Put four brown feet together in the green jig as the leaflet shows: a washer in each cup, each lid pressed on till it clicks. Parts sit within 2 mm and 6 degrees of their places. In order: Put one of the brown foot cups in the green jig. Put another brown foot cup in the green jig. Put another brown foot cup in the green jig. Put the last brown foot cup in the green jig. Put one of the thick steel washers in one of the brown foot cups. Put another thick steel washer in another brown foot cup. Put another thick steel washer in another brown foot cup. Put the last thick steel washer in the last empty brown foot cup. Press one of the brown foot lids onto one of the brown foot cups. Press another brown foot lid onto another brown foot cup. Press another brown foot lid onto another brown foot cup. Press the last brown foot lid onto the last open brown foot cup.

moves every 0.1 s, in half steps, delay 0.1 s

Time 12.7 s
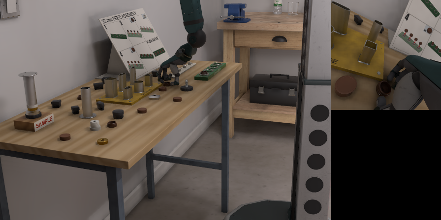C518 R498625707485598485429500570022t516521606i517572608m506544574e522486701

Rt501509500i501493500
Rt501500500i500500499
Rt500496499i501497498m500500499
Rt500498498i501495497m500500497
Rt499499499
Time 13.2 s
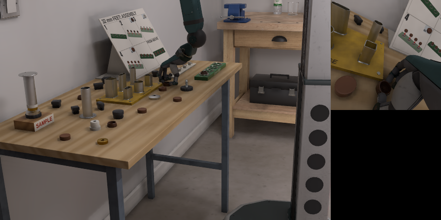C518 R497625707485598485429500570016t517523606i518565607m506544573e522486701

Rt500504499i500496500m500500497
Rm500500497
Rt500505499i501495499m500500497
Ri501492497m500500497
Rm500500497
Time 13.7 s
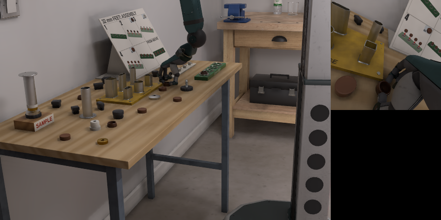C518 R498625707485598485429500570014t517525607i517566608m506544568e522486701

Rm500500497
R500494500
R500478500m500500497
R507458506
R517440514500504500500
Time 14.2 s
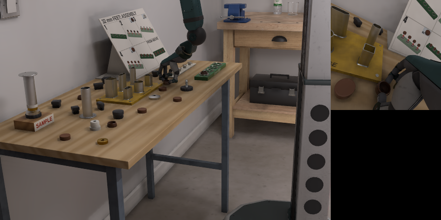C518 R498621707485598485429500570014t517525607i517566608m506544564e521484701

R536440530500512500500m500501499
R558454551500520500500
R575472563499526498500
R582488568499530498500
R582498570500530500500
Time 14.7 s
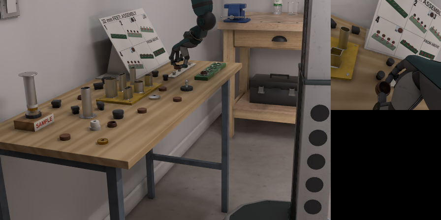C518 R514609721483598488444500583015t517525607i517565608m506545563e530471716

R583500572500530500500
R585500571500532500500
R587502570500532500500
R582508568502528499500
R574512561502524499500
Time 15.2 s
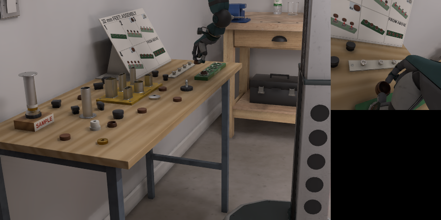C518 R533609738480598493468500595015t517525607i517566608m506545563e544472729

R559516548499520498500
R539522533500514500500
R523518518
R510508508502502499500
hold
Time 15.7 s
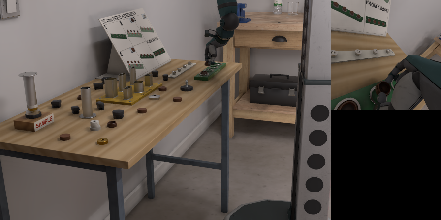C518 R544614747479598496481500598015t517525607i517565608m506545563e557476736

hold
hold
R502514499
R501530497
R501532497
R502524499t499503499i501494498
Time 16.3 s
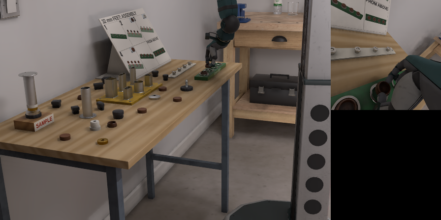C518 R545617747480598496481500598015t517525607i517565608m506545563e557480736

R502512499t500501499i500498499
R500504500t500499500i500501500
Rt500496500i500503500
Rt499494501i499505500
Rt499494500i499508499m500499505
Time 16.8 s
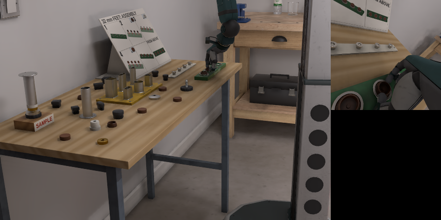C518 R545620747480598497481499598016t517524607i517567608m506545563e558483736

Rt499497499i499506499m500498507
Rt500499499m500498507
Rt500501499m500500506
Rm500501504
Ri500499500m500501503
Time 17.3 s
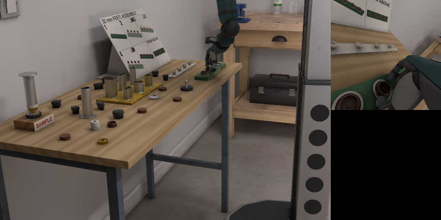C518 R545620747480598497481500598024t516519606i516574608m506543571e558483736

hold
hold
R500484500t500499500i500501500
R498466496
R486454480500494500500
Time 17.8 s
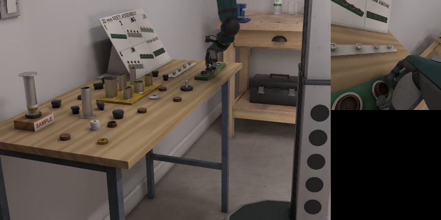C518 R545618747480598497481500598024t516520606i516574608m506544574e558482736

R474454457500488500500
R459466433499480498500
R447482417499472498500
R442492412501466497500
R444498416503464497500
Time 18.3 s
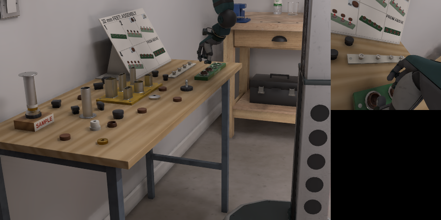C518 R534609729482598493460500592025t516519606i516575608m506544574e543473728

R448500420502464495500
R450500424502464495500
R453500429503466497500
R455500430505466496500
R459500433504464494500
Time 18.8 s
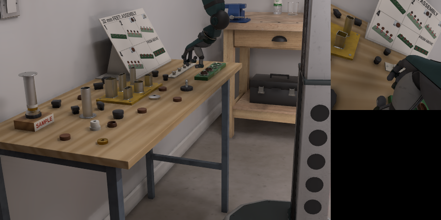C518 R523609711489599491435499576025t516519606i516575608m506544574e530474716

R460500435504464494500
R460500437506466495500
R461500439507466497500
R461498439507464497500
R463498438506464495500
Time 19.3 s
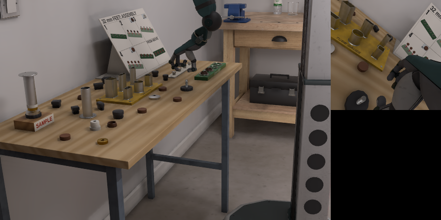C518 R512609693497600496411499547025t516519606i516575608m506544574e517472696

R463500438507466497500
R464500440508466499500
R464500440508466499500
R465500437509466496500
R465500437510466498500
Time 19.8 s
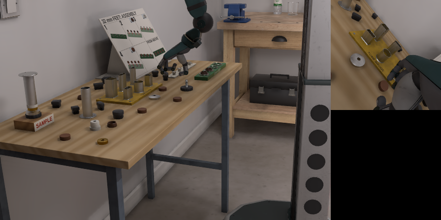C518 R503609679500600504402500519025t516519606i516575608m506544574e512471682

R465500437509466500500
R465500437509466500500
R464498435511466500500
R463498433510466502500
R462500431510466502500
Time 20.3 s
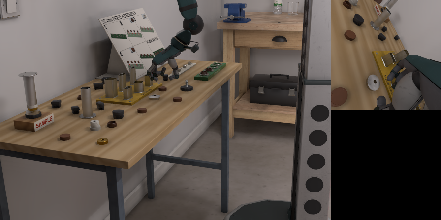C518 R494609663498599514401500486025t516519606i516575608m506544574e509469666

R462500430511466504500
R461500428511466504500
R462500425511466504500
R460500422511466506500
R456500417510466507500
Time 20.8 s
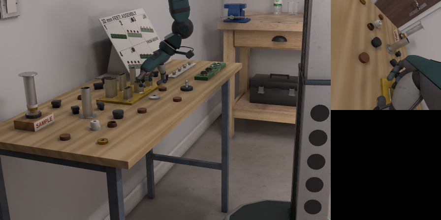C518 R482609644489597523411500455025t516519606i516575608m506544574e510469650

R454500413510468507500
R452500410510468508500
R449500407509470509500
R448500405506474508500
R447500403505476506500
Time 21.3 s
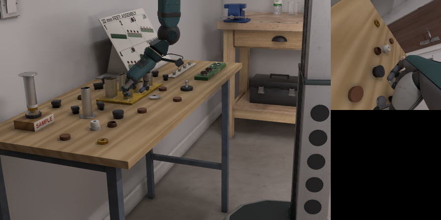C518 R466609618473593526430500429025t516519606i516575608m506544574e514472633

R448504405504480505500
R449508407502484504500
R456518417501488502500
R462526431500490500500
R478532455
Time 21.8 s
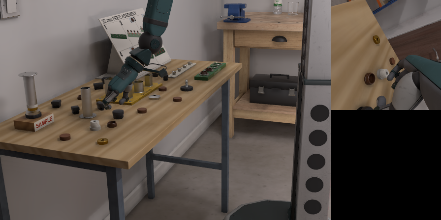C518 R454612597468591525441501419025t516519606i516575608m506544574e518481625

R489532476498498501500
R498518490
hold
hold
hold
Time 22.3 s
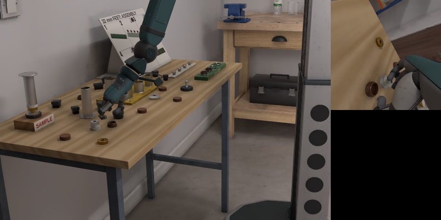C518 R451617592467591524442500418025t516519606i516575608m506544574e521491624

R504510500
R506520499
R504526500
R503526501
R501522502
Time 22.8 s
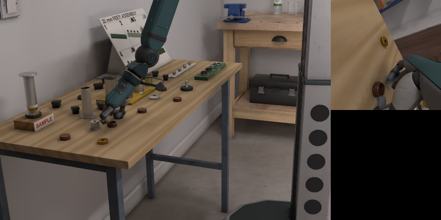C518 R452622592467591524442500418025t516519606i516575608m506544574e523497625

R500516500
R500508500
hold
R500500500
Rt501511500i501488500
hold
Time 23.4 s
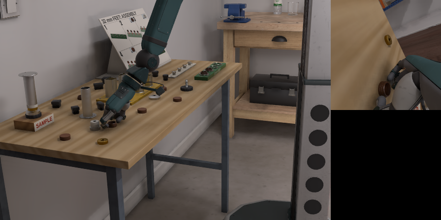C518 R452625592467591524442500418024t516519606i516574608m506544574e524500626

Ri501493500
Rt500499500i500499499
Rt500496499i501497498m500500499
Rt500498498i501495497m500500497
Rt500501499i501495498
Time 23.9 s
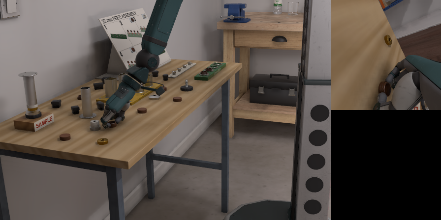C518 R452625592467591524442500418016t517523606i518566607m506544573e524500625

Rt500504499i500495499m500500497
Rt500505499m500500497
Rt500505498i501494498m500500497
Ri501493497m500500497
R500492500m500500497
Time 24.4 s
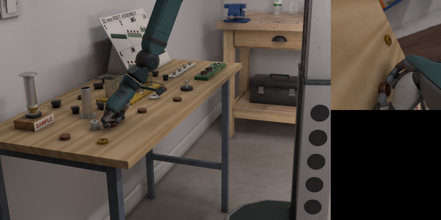C518 R452625592467591524442500418015t517525606i517566608m506544569e524499625

R500476500
R503456507m500500497
R513438523500502500500
R528440547500506500500
R541456571500510500500m500501498
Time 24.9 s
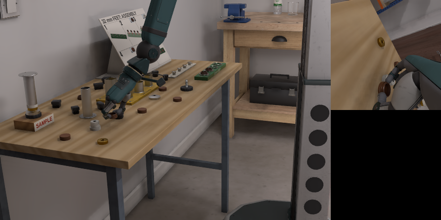C518 R454616594467591524442500419014t518525607i517566608m506544564e520487624

R549474590500512500500
R553490597502514499500
R554498599502514499500
R554500599502516499500
R554502599502516499500
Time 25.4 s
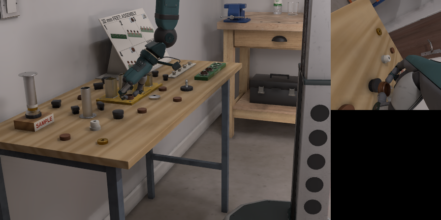C518 R467609616469591527433499426015t518525607i517566608m506545563e514473632

R554502601502518499500
R552500600500520500500
R552500600500520500500
R554502599502522499500
R554502599502524499500
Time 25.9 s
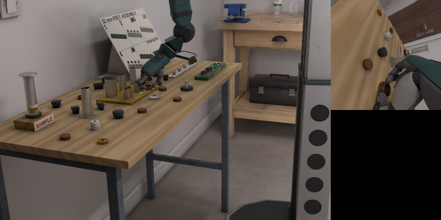C518 R484609645475591532420500440015t518525607i517566608m506545563e510471649

R554500599500524500500
R554500599500526500500
R553502601502528499500
R553500601502528499500
R554500599500530500500
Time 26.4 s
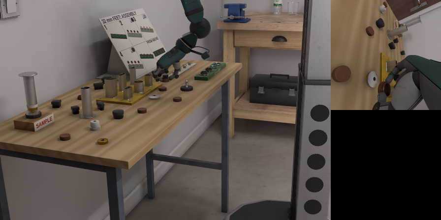C518 R497609669483592537409500459015t518525607i517566608m506545563e510474666

R554500599500532500500
R554500601502534499500
R554500601502534499500
R554500601502534499500
R554500601503536501500
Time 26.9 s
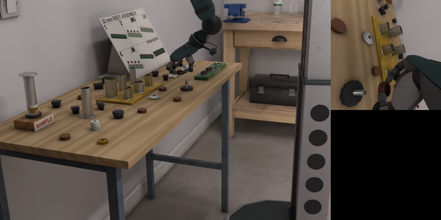C518 R513609697497592540400500491015t518525607i517566608m506545563e518476697

R554500601503536501500
R554500601502536499500
R556500600500534500500
R556500600502534499500
R554498601502532499500
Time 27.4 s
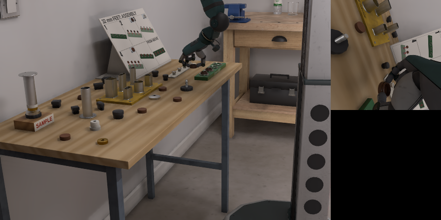C518 R528609724510591539403500525015t518525607i517566608m506545563e534475720

R556498600500532500500
R556500600500530500500
R557502597499528498500
R554504594500526500500
R550508587502522499500
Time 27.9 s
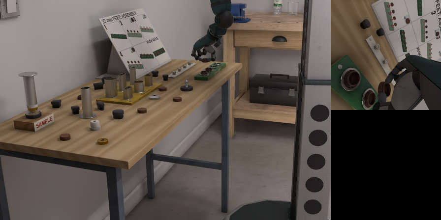C518 R542610747520592535413500549015t518525607i517566608m506545563e549473732

R541512567502516499500
R527518545500512500500
R516516526
R509508509
Rt498503498
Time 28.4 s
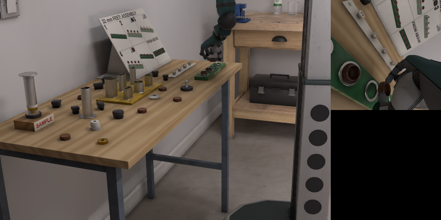C518 R551613763525591532421500561015t518525607i517566608m506545563e560475738

R500500500
hold
R499508498
R498522495
R499530494
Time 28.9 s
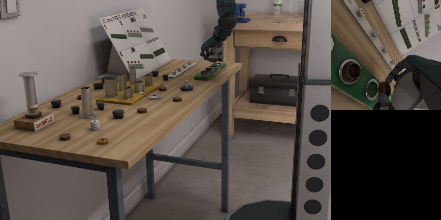C518 R551614763525591532421500561015t517525607i517566608m506545563e560476738

R500532496
R499522498t500502499i501496499
Rt501500500i500499500
Rt500498500i500502500
Rt499495500i499505500
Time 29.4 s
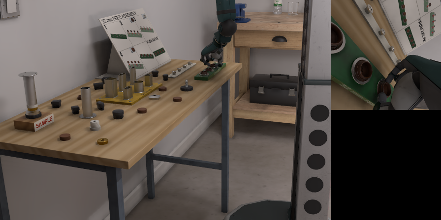C518 R551620762525591532421500561015t517525607i517566608m506545563e560482737

Rt499492502i499509500m500499503
Rt499493501i499509500m500499507
Rt500496499i499507500m500499508
Rt500501498i500501500m500500506
Rt500503499m500500505
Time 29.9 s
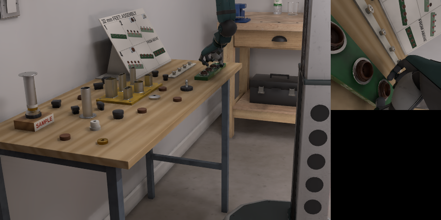C518 R551620762525591532421500561027t516517608i516576608m506543569e560483737

Ri500498500
hold
Rm500500501
hold
R500492500t500499500i500501500
R500476500
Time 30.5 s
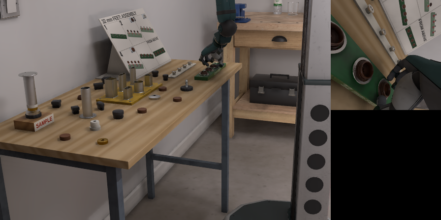C518 R551620762525591532421500561023t516520607i516574608m506543574e560483737

R490460492500496500500
R475450478500490500500t500499500
R456454461500486500500
R437466443498480501500
R424478434498476501500
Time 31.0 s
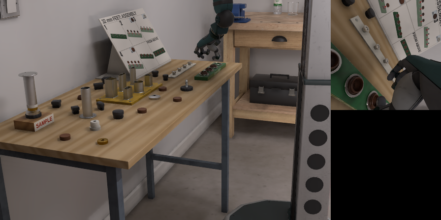C518 R544609756522591534416500554025t516519607i516575608m506543574e555473736

R420486431496476502500
R420488431493480503500
R419490427491482504500
R417490428489484505500
R417490428487486506500
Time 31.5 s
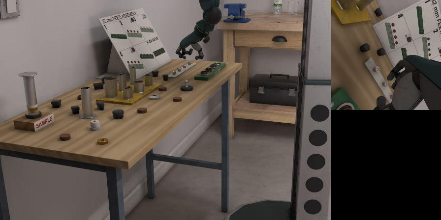C518 R520605735512594532406500535025t516519607i516575608m506543574e534467720

R417490428487488506500
R418488430486488504500
R418488430486490504500
R417490428485492505500
R417490428485494505500
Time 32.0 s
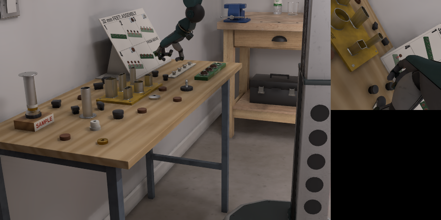C518 R500603718506597522403500526025t516519607i516575608m506543574e523463707

R417488428486494504500
R419490427486494504500
R419490427486494504500
R419488429488494503500
R417488428488494503500
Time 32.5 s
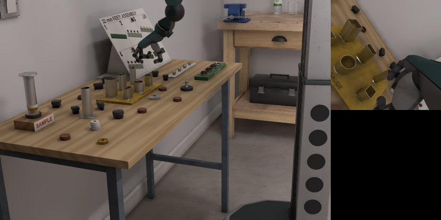C518 R478600699502600510402500520025t516519607i516575608m506543574e515460690

R419490427490494502500
R419490427490494502500
R419490427492492501500
R421490428495490502500
R423488432496490502500
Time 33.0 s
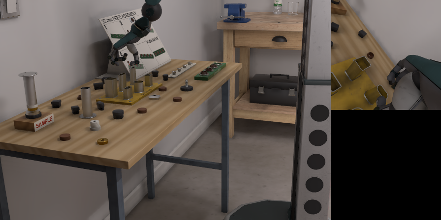C518 R455597679501600502401500514025t516519607i516575608m506543574e511460676

R431490439498490501500
R444492449498490501500
R460494461
R476496476500496500500
hold
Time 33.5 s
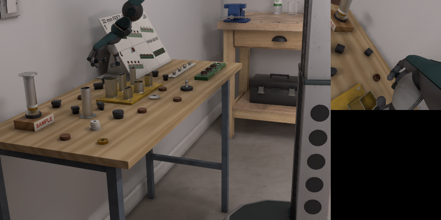C518 R440595666501600500400501506025t516519607i516575608m506543574e509464666

R498500496
hold
hold
R500500500501500502500 B504500500
B517500500
B532500500
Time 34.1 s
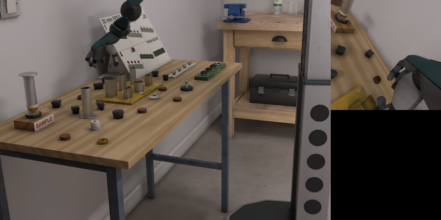C518 R439595665500600500400500505025t516519607i516575608m506543574e509465665

B544500500
B547500500
B541500500
B529500500
B513500500
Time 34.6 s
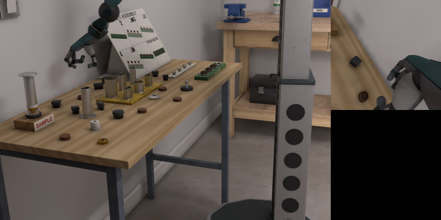C518 R417596670500600500400500505025t516519607i516575608m506543574e488465670

hold
hold
hold
hold
hold
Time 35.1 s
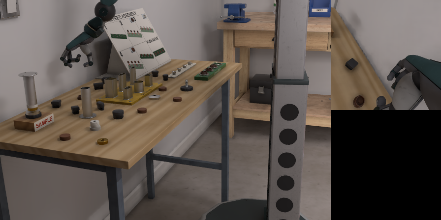C518 R415595670500600500400500505025t516519607i516575608m506543574e485465670

hold
hold
R500504500
R498516501e500516500
R500532500e500532500
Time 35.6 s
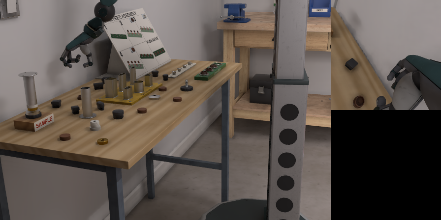C518 R415596670500600500400500505025t516519607i516575608m506543574e485465670

R500544500e500544500
R500550500e500550500
R500546500e500546500
R500540500e500542500
R500538500e500540500
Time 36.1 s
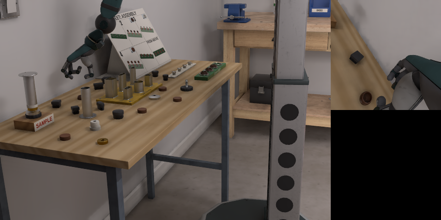C518 R415607670500600500400500505025t516519607i516575608m506543574e485477670

R500540500e500540500
R500538500e500538500
R500528500e500530500
R500514500e500516500
hold
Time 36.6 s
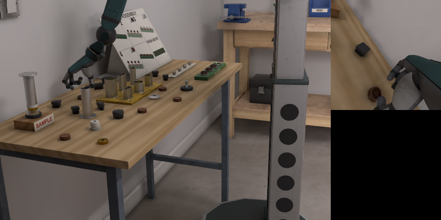C518 R415617670500600500400500505025t516519607i516575608m506543574e485487670

hold
R504510500
R504520500
R503526501
R502526499
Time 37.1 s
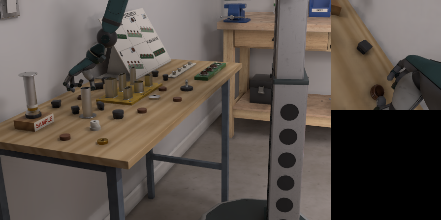C518 R415620670500600500400500505025t516519607i516575608m506543574e485490670

R502522499
R500516500
R500510500
hold
hold
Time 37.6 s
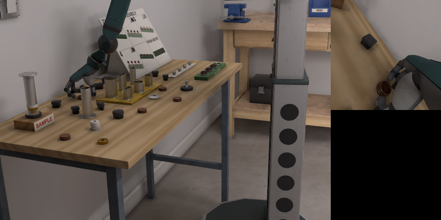C518 R415625670500600500400500505025t516519607i516575608m506543574e485494670

Rt501506500i501494500
Rt501512500i501488500
Ri501489500
Ri501495500
Rt499494499i500499499
Rt500496498i501496497m500500498
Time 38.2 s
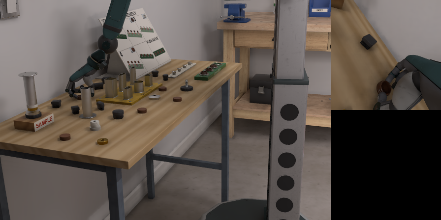C518 R415625670500600500400500505014t517527608i517567609m506543574e485494670

Rt500498498m500500497
Rt500500499i500498499m500500497
Rt500503500i500498500m500500497
Ri500497500m500500497
Rm500500497
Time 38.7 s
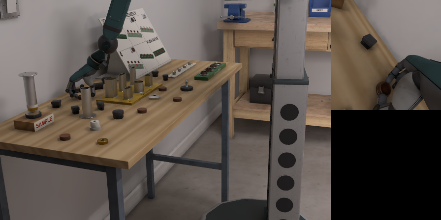C518 R415625670500600500400500505016t517523606i518565607m506543571e485494670

Ri501496499m500501498
hold
R500498500i501495498m500500499
R500486500t500502499m500500499
R501468502t500504499i501493498m500500498
